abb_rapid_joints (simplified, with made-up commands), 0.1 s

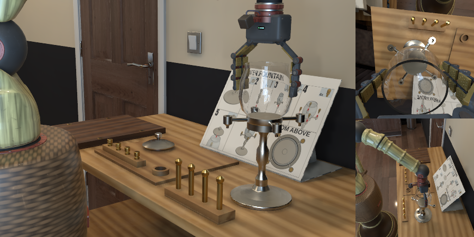R joints 0 14 23 89 0 54 -31, 619 4 261, 1 0 -100, -51 86 0, 132. Torso joints 266. Camera 158 -968 446, 24 94 -23, 97 -25 0
MoveAbsJ [-0.1,13.8,23.2,88.7,0.4,53.8,-30.8], v10, fine, tool0;
g_MoveTo 132.0;
Set_torso [266.2];

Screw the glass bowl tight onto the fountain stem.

MoveAbsJ [-0.1,13.6,23.4,88.8,0.5,53.4,-59.8], v10, fine, tool0;
